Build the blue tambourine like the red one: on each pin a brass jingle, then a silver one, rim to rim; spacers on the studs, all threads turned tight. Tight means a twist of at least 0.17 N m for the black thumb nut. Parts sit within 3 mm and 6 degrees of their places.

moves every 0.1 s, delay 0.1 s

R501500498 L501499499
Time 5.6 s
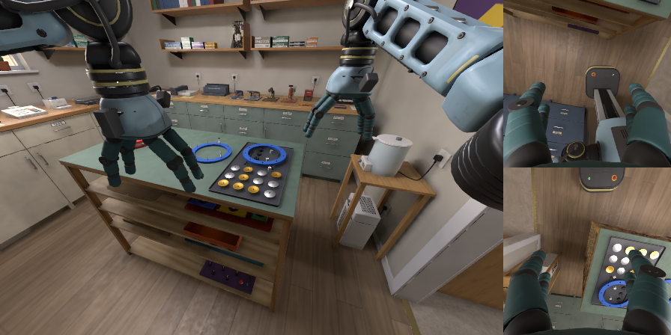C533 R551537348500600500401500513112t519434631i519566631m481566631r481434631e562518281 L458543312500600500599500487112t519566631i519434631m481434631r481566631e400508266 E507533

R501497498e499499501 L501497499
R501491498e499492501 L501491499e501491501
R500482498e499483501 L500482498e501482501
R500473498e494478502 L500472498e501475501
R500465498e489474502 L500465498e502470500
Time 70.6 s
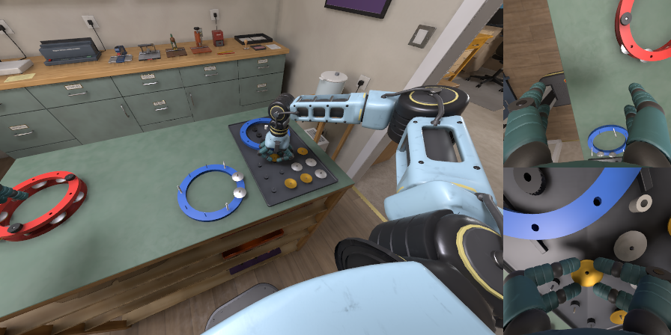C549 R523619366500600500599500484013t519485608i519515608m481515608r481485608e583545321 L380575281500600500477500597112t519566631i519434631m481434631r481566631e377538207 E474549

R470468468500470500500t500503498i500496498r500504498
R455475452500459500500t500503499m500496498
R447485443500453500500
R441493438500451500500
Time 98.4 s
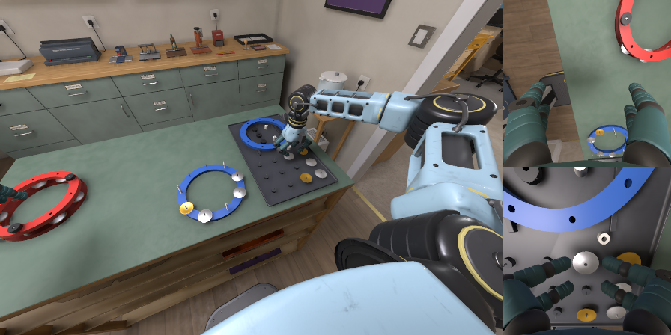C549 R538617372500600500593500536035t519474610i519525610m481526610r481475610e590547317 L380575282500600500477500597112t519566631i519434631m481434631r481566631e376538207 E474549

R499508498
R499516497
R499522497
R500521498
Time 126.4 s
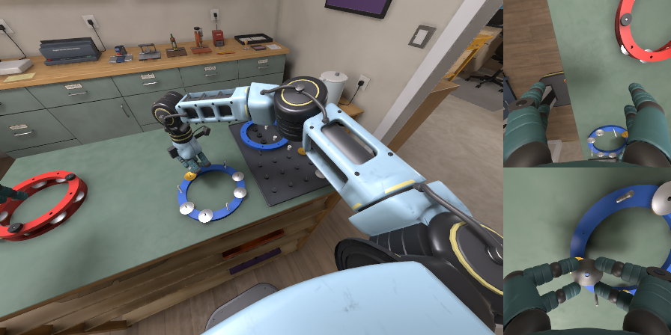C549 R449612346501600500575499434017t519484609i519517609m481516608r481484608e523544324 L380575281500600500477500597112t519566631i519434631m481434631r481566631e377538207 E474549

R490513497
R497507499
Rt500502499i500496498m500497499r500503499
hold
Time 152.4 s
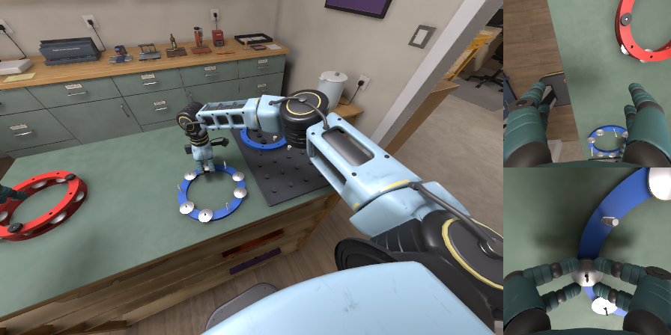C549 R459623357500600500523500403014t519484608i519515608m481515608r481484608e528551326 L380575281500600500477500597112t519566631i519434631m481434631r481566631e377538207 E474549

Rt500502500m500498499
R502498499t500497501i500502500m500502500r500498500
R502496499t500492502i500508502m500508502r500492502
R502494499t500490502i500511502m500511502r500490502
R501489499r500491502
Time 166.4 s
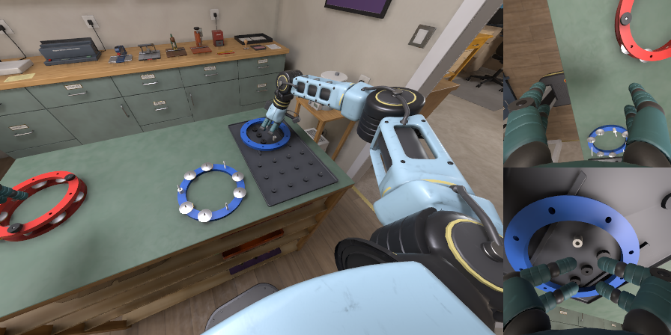C549 R521614400480597511449499414023t519481609i519520609m481519609r481481609e569551327 L380575281500600500477500597112t519566631i519434631m481434631r481566631e377538206 E474549

hold
hold
hold
hold
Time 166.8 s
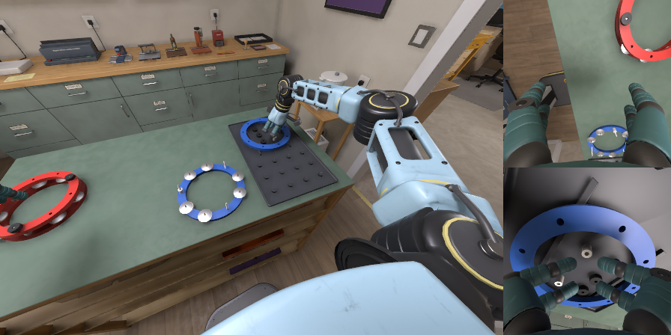C549 R523617401481598511448500415023t519481609i519520609m481519609r481481609e568551328 L380575281500600500477500597112t519566631i519434631m481434631r481566631e377538207 E474549

hold
hold
R499499498
hold
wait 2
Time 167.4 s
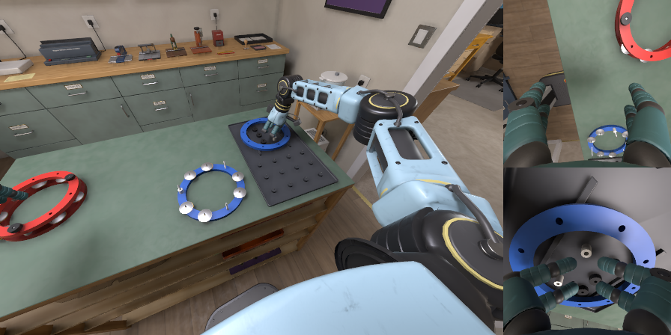C549 R522617401481598511448500415023t519481609i519520609m481519609r481481609e568551328 L380575281500600500477500597112t519566631i519434631m481434631r481566631e377538207 E474549

hold
R500503502500507500500
R499507504500514500500
R499511504500514500500
R500514502
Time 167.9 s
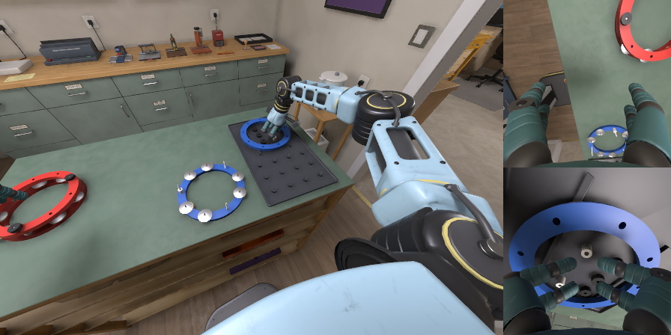C549 R522618402482598513440500420023t519481609i519520609m481519609r481481609e567552328 L380575281500600500477500597112t519566631i519434631m481434631r481566631e377538207 E474549

R501516500
R501516499
R501512498
hold
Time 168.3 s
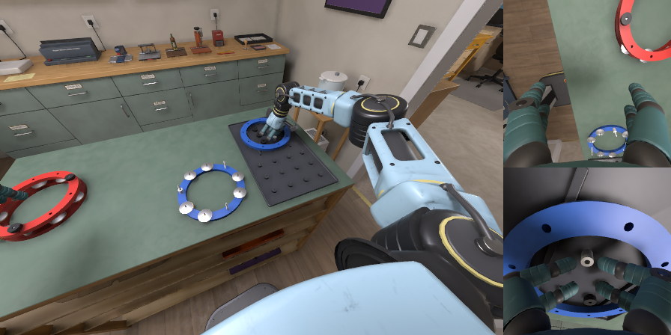C549 R522623403483598514437500422023t519481609i519520609m481519609r481481609e566554328 L380575281500600500477500597112t519566631i519434631m481434631r481566631e377538207 E474549

hold
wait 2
Rt500505500i500495500m500495500r500505500
hold
Rt500505500i500495500m500495500
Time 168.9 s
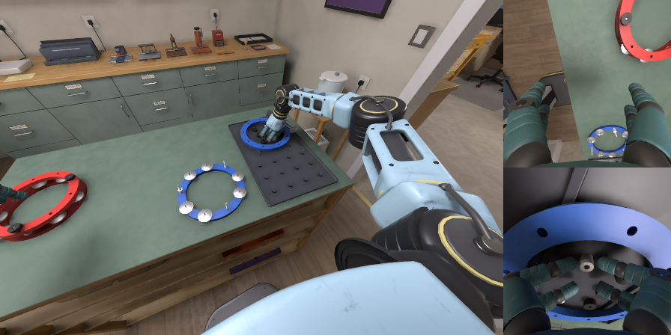C549 R522624403483598514437500422021t519481609i519519609m481518609r481481609e566554328 L380575281500600500477500597112t519566631i519434631m481434631r481566631e377538207 E474549

Rt500505500i500495500m500495500r500505500
Rt500505500i500495500m500495500r500505500
Rt500501500i500499500m500495500
Rt500499499i500500499m500495500r500505500
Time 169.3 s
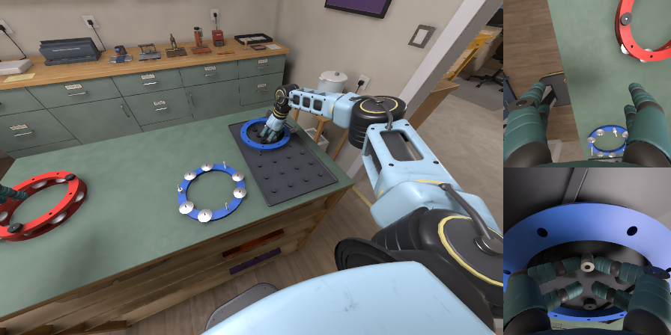C549 R522624403483598514437500422010t519488610i519514610m481511609r481488609e566554328 L380575281500600500477500597112t519566631i519434631m481434631r481566631e377538207 E474549

Rt500499499m500495500r500505500
Rm500495500
Rr500505500
Rt500502499i500497498m500499498r500501499
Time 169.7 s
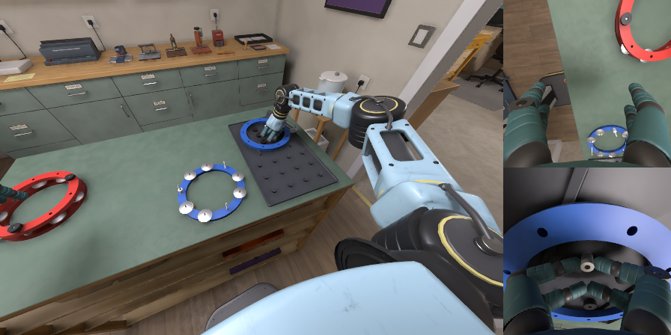C549 R522624403483598514437500422012t519486609i519515609m481507609r481492609e566554328 L380575281500600500477500597112t519566631i519434631m481434631r481566631e377538207 E474549

Rt500504498i500494497m500497496r500503497
Rt500505497i500492495m500494494r500505495
hold
R500498499t500505497i500493496r500505496
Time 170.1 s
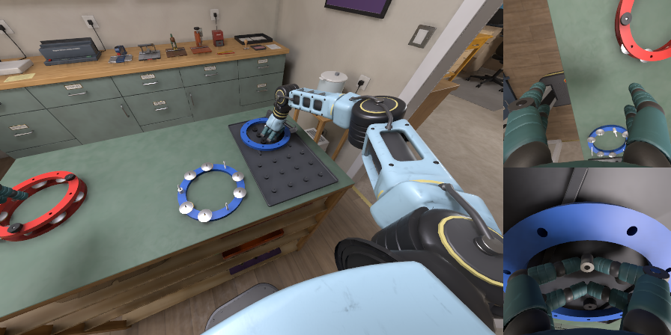C549 R522624403483598514437500422009t519487609i519513609m481506608r481494608e566554328 L380575281500600500477500597112t519566631i519434631m481434631r481566631e377538207 E474549

R500496499
R500492499
R500487499
R501482499
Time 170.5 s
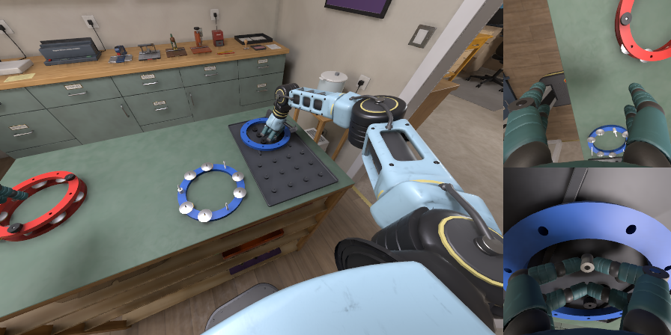C549 R522623403483598514437500422009t519488608i519513609m481505607r481494607e567553328 L380575281500600500477500597112t519566631i519434631m481434631r481566631e377538207 E474549

R501477499e499488500
R496469490500494500500
R487459473500484500500
R477459452500474500500
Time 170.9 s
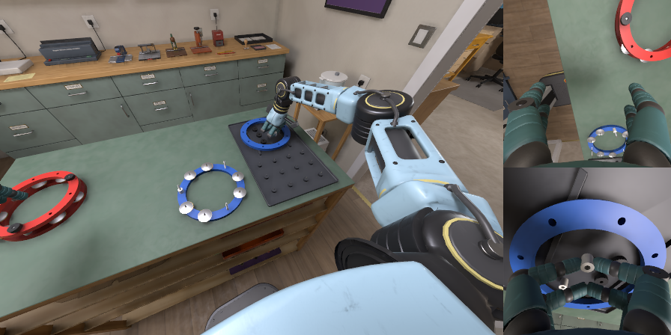C549 R522617402483598514438500422009t519488608i519513609m481505607r481494607e567550328 L380575281500600500477500597112t519566631i519434631m481434631r481566631e377538207 E474549

R468470433500467500500
R462483421499464500500
R459493414499463500500
R458498412499463500500
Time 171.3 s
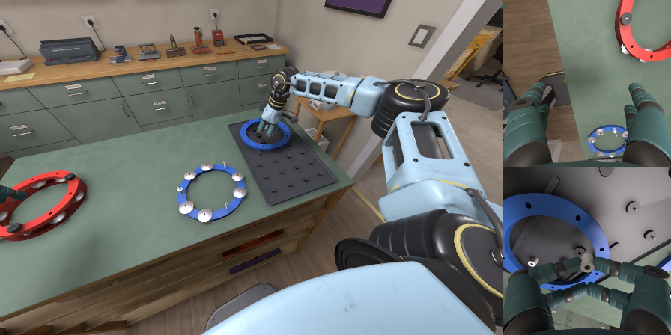C549 R511606382479598508468501405009t519488608i519513609m481505607r481494607e577545324 L380575281500600500477500597112t519566631i519434631m481434631r481566631e377538207 E474549

R458499411499463500500
R459500410499463500500e496494501
R460499410499463500500
R461500410499463500500
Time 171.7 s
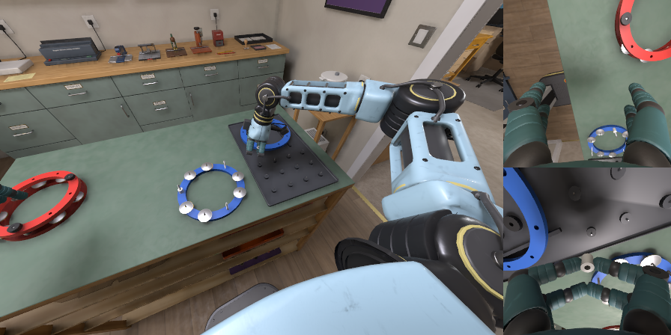C549 R498606355478598500507501400009t519488608i519513609m481505607r481494607e578543323 L380575281500600500477500597112t519566631i519434631m481434631r481566631e377538207 E474549

R461500410499463500500
R462501411499463500500
R462502411498463501500
R468506422498467501500
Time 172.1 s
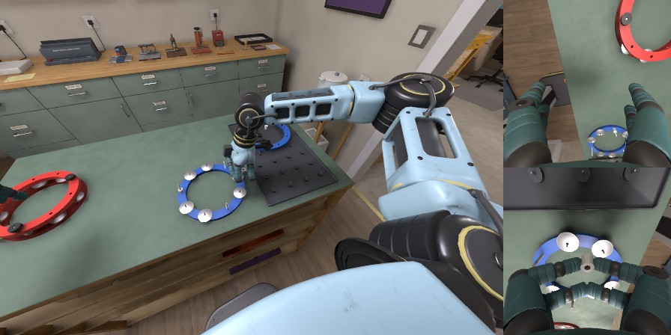C549 R487606332480598493540501408009t519488608i519513609m481505607r481494607e573542326 L380575282500600500477500597112t519566631i519434631m481434631r481566631e377538207 E474549

R477512441498473501500
R487513463499482501500e477503505
R494510480e486500502
Re494500501
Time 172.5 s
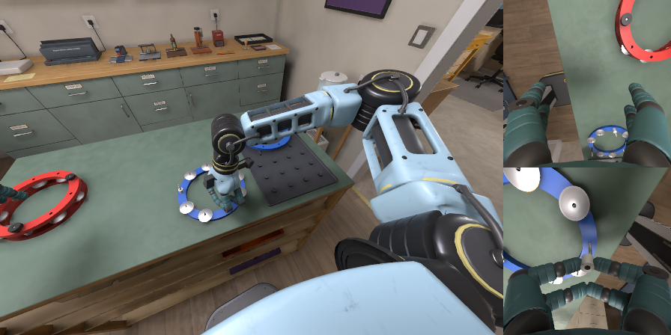C549 R478609312484598486566500425009t519488608i519513609m481505607r481494607e562542329 L380575282500600500477500597112t519566631i519434631m481434631r481566631e377538207 E474549

hold
hold
hold
hold
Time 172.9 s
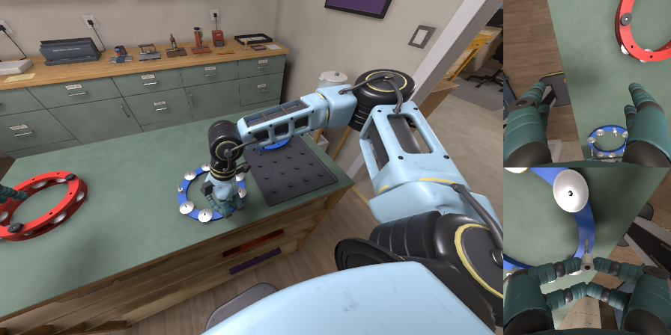C549 R477610309484597485569500427009t519488608i519513609m481505607r481494607e561542329 L380575282500600500477500597112t519566631i519434631m481434631r481566631e377538207 E474549

R500500500
R500501500
R500503500
R500505500
R501507500
R501507500
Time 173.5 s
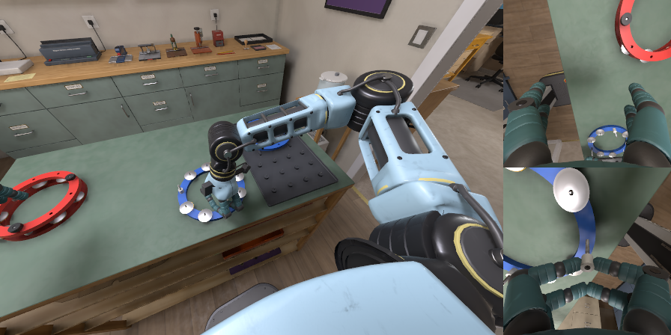C549 R477611309484597485569500427009t519488608i519513609m481505607r481494607e560543329 L380575282500600500477500597112t519566631i519434631m481434631r481566631e377538207 E474549

R501507500
R501506499
hold
hold
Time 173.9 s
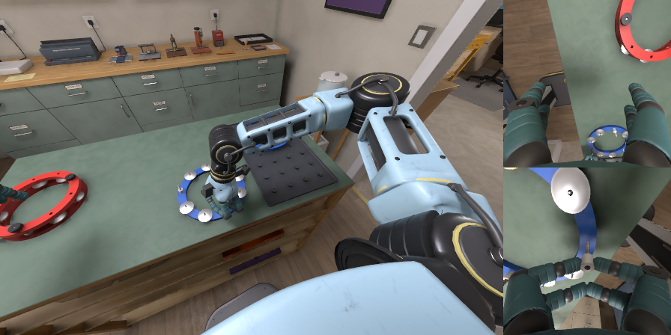C549 R477613310484597485569500427009t519488608i519513609m481505607r481494607e560544329 L380575282500600500477500597112t519566631i519434631m481434631r481566631e377538207 E474549

hold
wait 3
R502500500
hold
hold
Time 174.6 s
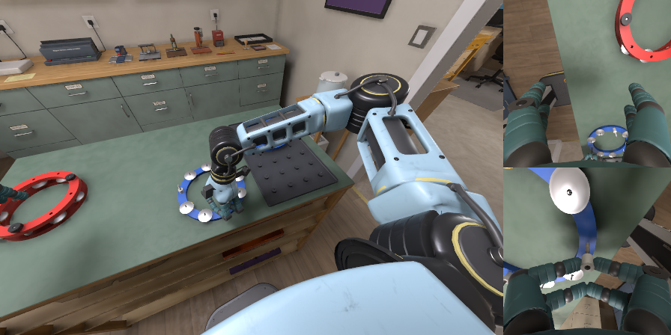C549 R477614309484597485569500427009t519488608i519513609m481505607r481494607e560544329 L380575282500600500477500597112t519566631i519434631m481434631r481566631e377538207 E474549

hold
hold
R501509500
R501518500
R501524499
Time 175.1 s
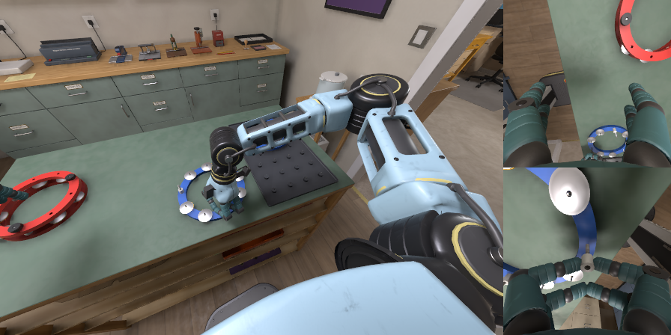C549 R477615310484597485569500427009t519488608i519513609m481505607r481494607e560544329 L380575282500600500477500597112t519566631i519434631m481434631r481566631e377538207 E474549

R501522499
R501515499
R501508500
hold
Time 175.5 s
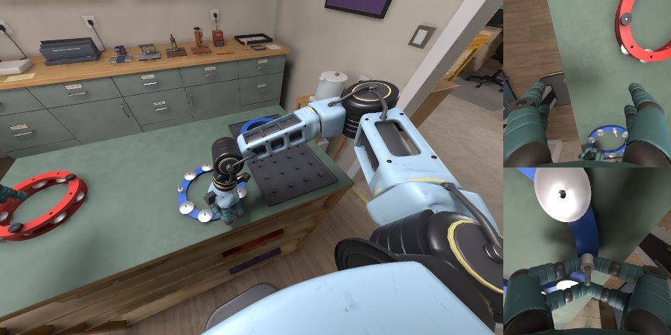C549 R477622309484597485569500427009t519488608i519513609m481505607r481494607e559547330 L380575282500600500477500597112t519566631i519434631m481434631r481566631e377538207 E474549

hold
hold
Rt500503498i500495498m500496498r500504498
R501498499t500501499i500498499m500499499r500501499
R501496499t500499500i500501500m500501500r500499500
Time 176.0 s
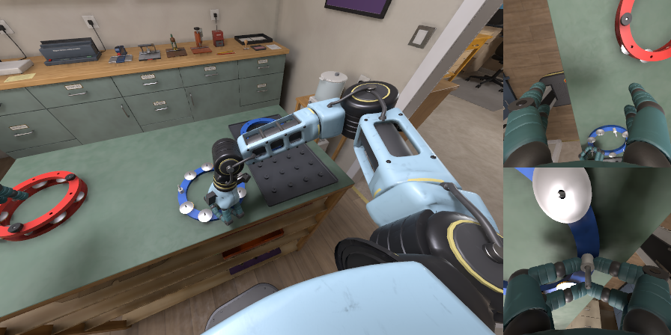C549 R477622310484597485569500427009t519488608i519513609m481506608r481494608e559548330 L380575282500600500477500597112t519566631i519434631m481434631r481566631e377538207 E474549

R501492499t500497500i500503500m500503500r500497500
R501486499t500495500i500505500m500505500r500495500
R501480499t500492500i500508499m500512500r500489500
R501474499t500495501i500505500m500511501r500490501
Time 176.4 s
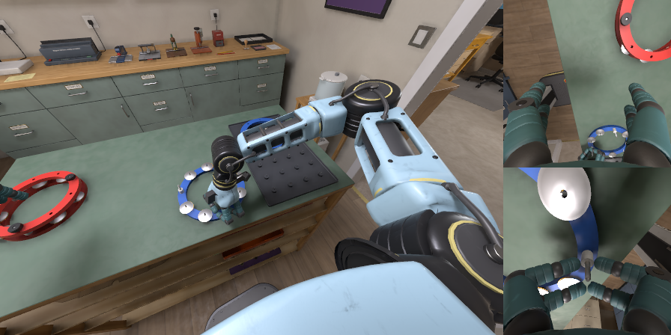C549 R477620309483597485569500427016t519484609i519517609m481509608r481490608e559547329 L380575282500600500477500597112t519566631i519434631m481434631r481566631e377538207 E474549

R502470500i500502500
R501472500i500499500r500496501
R501477500
R501486499
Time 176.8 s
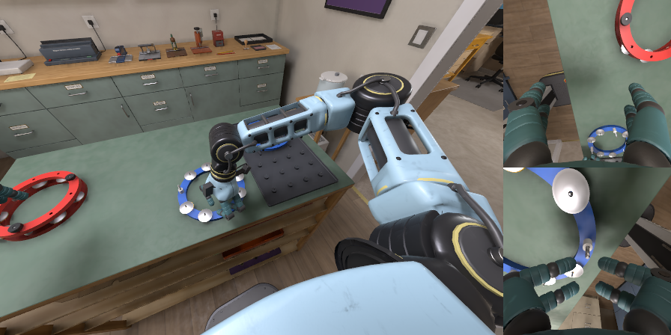C549 R477610310483597485569501427023t519480609i519520609m481519609r481481609e561543329 L380575282500600500477500597112t519566631i519434631m481434631r481566631e377538207 E474549

R501493499500500499500
hold
hold
hold
